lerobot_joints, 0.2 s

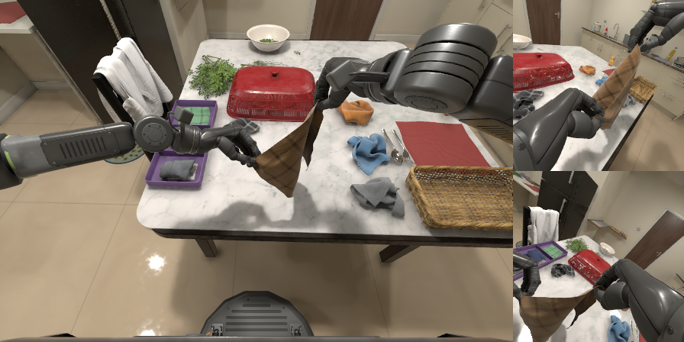R joints 83 53 -65 130 54 -76 66, 454 -128 356, 25 19 -95, 94 18 28, 0, tips 16 48 121, 18 57 126, 4 53 124, -13 50 122, -28 52 109. L joints 80 49 -95 109 111 -22 27, 412 8 227, -39 -69 -61, -87 50 -1, 0, tips 16 -51 120, 24 -56 125, 3 -53 124, -12 -51 121, -28 -53 109. Torso joints 319. Base. Head 0 52. Camera 78 0 641, 60 0 -80, 0 -100 0
{"right_j1.pos": 83.2, "right_j2.pos": 53.5, "right_j3.pos": -64.9, "right_j4.pos": 130.3, "right_j5.pos": 53.5, "right_j6.pos": -76.4, "right_j7.pos": 66.4, "right_grip.pos": 0, "right_thumb_x.pos": 15.5, "right_thumb_y.pos": 47.8, "right_thumb_z.pos": 121.4, "right_index_x.pos": 18.2, "right_index_y.pos": 57.0, "right_index_z.pos": 125.6, "right_middle_x.pos": 4.4, "right_middle_y.pos": 52.9, "right_middle_z.pos": 123.9, "right_ring_x.pos": -12.7, "right_ring_y.pos": 49.7, "right_ring_z.pos": 121.8, "right_little_x.pos": -28.0, "right_little_y.pos": 52.4, "right_little_z.pos": 109.5, "left_j1.pos": 79.7, "left_j2.pos": 48.6, "left_j3.pos": -94.8, "left_j4.pos": 109.3, "left_j5.pos": 111.2, "left_j6.pos": -22.5, "left_j7.pos": 26.8, "left_grip.pos": 0, "left_thumb_x.pos": 16.1, "left_thumb_y.pos": -50.5, "left_thumb_z.pos": 120.1, "left_index_x.pos": 23.5, "left_index_y.pos": -55.9, "left_index_z.pos": 125.0, "left_middle_x.pos": 3.4, "left_middle_y.pos": -53.3, "left_middle_z.pos": 123.6, "left_ring_x.pos": -12.4, "left_ring_y.pos": -51.0, "left_ring_z.pos": 121.4, "left_little_x.pos": -27.9, "left_little_y.pos": -52.6, "left_little_z.pos": 109.5, "t1.pos": 318.6, "forward.pos": 0.0, "left.pos": 0.0, "turn_left.pos": 0.0, "pan.pos": 0.0, "tilt.pos": 51.9}

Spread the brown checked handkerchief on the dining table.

{"right_j1.pos": 83.6, "right_j2.pos": 55.2, "right_j3.pos": -66.0, "right_j4.pos": 130.5, "right_j5.pos": 54.8, "right_j6.pos": -75.4, "right_j7.pos": 65.7, "right_grip.pos": 0, "right_thumb_x.pos": 18.9, "right_thumb_y.pos": 69.4, "right_thumb_z.pos": 109.4, "right_index_x.pos": 19.5, "right_index_y.pos": 37.8, "right_index_z.pos": 117.3, "right_middle_x.pos": 4.7, "right_middle_y.pos": 47.2, "right_middle_z.pos": 121.3, "right_ring_x.pos": -12.7, "right_ring_y.pos": 49.6, "right_ring_z.pos": 121.9, "right_little_x.pos": -27.9, "right_little_y.pos": 52.4, "right_little_z.pos": 109.5, "left_j1.pos": 86.4, "left_j2.pos": 48.2, "left_j3.pos": -99.2, "left_j4.pos": 110.8, "left_j5.pos": 104.4, "left_j6.pos": -24.1, "left_j7.pos": 34.4, "left_grip.pos": 0, "left_thumb_x.pos": 18.7, "left_thumb_y.pos": -68.8, "left_thumb_z.pos": 109.4, "left_index_x.pos": 20.1, "left_index_y.pos": -40.4, "left_index_z.pos": 117.8, "left_middle_x.pos": 4.2, "left_middle_y.pos": -49.0, "left_middle_z.pos": 121.2, "left_ring_x.pos": -12.4, "left_ring_y.pos": -50.9, "left_ring_z.pos": 121.4, "left_little_x.pos": -27.9, "left_little_y.pos": -52.5, "left_little_z.pos": 109.5, "t1.pos": 318.5, "forward.pos": 0.1, "left.pos": 0.1, "turn_left.pos": 0.0, "pan.pos": -0.1, "tilt.pos": 51.8}
